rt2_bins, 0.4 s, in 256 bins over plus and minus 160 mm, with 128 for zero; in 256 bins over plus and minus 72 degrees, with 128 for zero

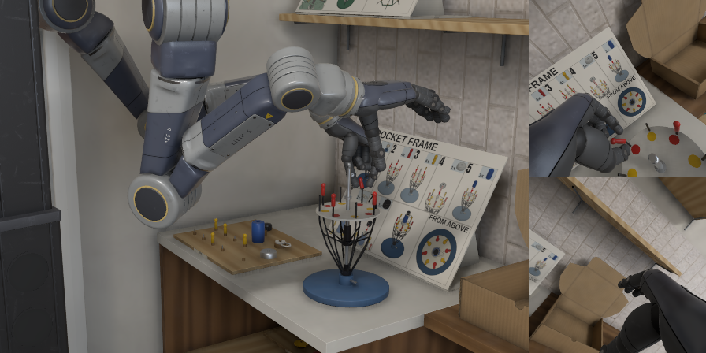R 380 -360 377, 57 -9 -82, 81 -14 57, 96, tips 15 -12 123, 21 106 124, 4 106 125, -13 107 122, -28 104 102. L 591 -67 219, -10 -20 -98, -95 31 3, 7, tips 15 -31 124, 15 -62 126, 6 -43 74, -10 -40 66, -21 -39 60. Base. Camera -487 -1110 597, 60 76 -24, 78 -62 0

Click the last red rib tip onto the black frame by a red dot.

0 128 128 128 128 128 128 0 128 128 128 128 128 128 128 128 128 128 128 128 128 128 128 130 133 128 103 140 127 236 128 128 128 128 128 128 128 128 128 128 128 128 128 128 128 128 128 128
